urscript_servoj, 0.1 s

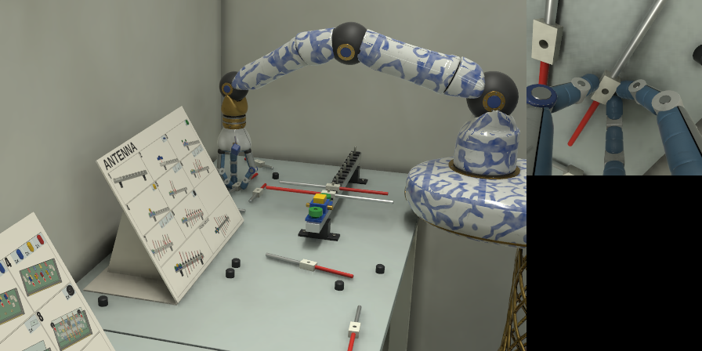R joints -5 67 -18 56 19 60 -2, 673 -32 18, -1 0 -100, 98 -17 -1, 16, tips 0 -26 148, 9 6 147, -9 6 147. Torso joints 592. Base. Camera 80 1830 713, 25 -91 -33, -96 -27 2
servoj([-0.0950, 1.1655, -0.3198, 0.9801, 0.3378, 1.0490, -0.0368])
rq_move(227)
set_thumb([0.000, -0.026, 0.148])
set_index([0.009, 0.006, 0.147])
set_middle([-0.009, 0.006, 0.147])
set_torso([0.592])
set_base([0.000, 0.000, 0.0000])

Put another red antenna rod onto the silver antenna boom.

rq_move(255)
set_thumb([0.000, -0.026, 0.147])
set_index([0.009, 0.006, 0.146])
set_middle([-0.004, 0.002, 0.146])
set_base([0.000, 0.000, 0.0001])
